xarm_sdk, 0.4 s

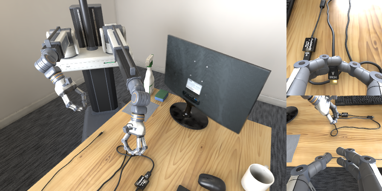R 638 -25 195, 47 52 -71, 74 -67 0, 9, tips 0 -13 146, 12 12 147, -12 12 147. L 843 171 56, 52 -28 -81, -71 -67 -22, 3, tips 0 14 130, 12 5 128, -12 -17 132. Camera 1268 141 680, -79 16 -59, 20 98 -1
right.set_servo_cartesian([637.5, -25.1, 195.1, -179.9, -44.4, 47.9])
right.set_gripper_position(58)
right.move_thumb(0.0, -13.4, 145.5)
right.move_index(11.5, 12.2, 146.7)
right.move_middle(-11.5, 12.2, 146.7)
left.set_servo_cartesian([842.7, 170.5, 55.8, -164.7, -33.3, -55.0])
left.set_gripper_position(18)
left.move_thumb(0.0, 13.8, 129.7)
left.move_index(11.5, 4.7, 127.8)
left.move_middle(-11.5, -16.7, 131.8)

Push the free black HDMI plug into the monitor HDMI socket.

right.set_servo_cartesian([637.4, -24.9, 195.2, -179.9, -44.4, 47.9])
right.set_gripper_position(59)
right.move_thumb(0.0, -13.3, 145.6)
right.move_index(11.5, 13.0, 146.7)
right.move_middle(-11.5, 13.0, 146.7)
left.set_servo_cartesian([766.7, 216.6, 50.3, -166.2, -31.2, -53.7])
left.set_gripper_position(0)
left.move_thumb(0.0, 4.0, 123.6)
left.move_index(11.5, 7.0, 126.0)
left.move_middle(-11.5, -5.5, 126.7)
